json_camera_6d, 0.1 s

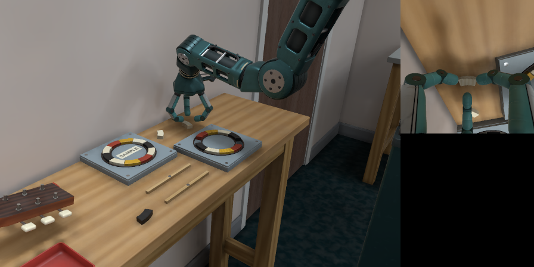R -36 -42 1169, -2 90 45, 13 44 -89, 38, tips 0 -27 136, 24 14 136, -23 14 136. Base. Camera 508, 3 -89 -45
{"arm": {"position": [-0.036, -0.042, 1.169], "rotation": [0.991, -0.039, 0.125, 0.129, 0.444, -0.887], "gripper": 0.038, "thumb": [0.000, -0.027, 0.136], "index": [0.024, 0.014, 0.136], "middle": [-0.023, 0.014, 0.136]}, "base": [0.000, 0.000, 0.000]}

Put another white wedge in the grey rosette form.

{"arm": {"position": [-0.036, -0.036, 1.171], "rotation": [0.991, -0.034, 0.126, 0.128, 0.449, -0.884], "gripper": 0.038, "thumb": [0.000, -0.027, 0.136], "index": [0.024, 0.014, 0.136], "middle": [-0.024, 0.013, 0.136]}, "base": [0.000, 0.000, 0.000]}
